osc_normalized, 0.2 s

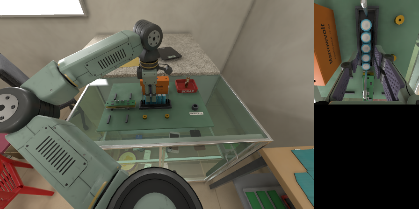R 631 7 79, 3 0 -100, -100 0 -3, 31. Base. Head -3 47. Camera 236 -4 433, 69 -3 -73, -5 -100 0

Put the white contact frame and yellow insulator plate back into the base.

[0.000, 0.000, 0.150, 0.000, 0.000, 0.000, 0.48, 0.000, 0.000, 0.000, 0.000, 0.000]
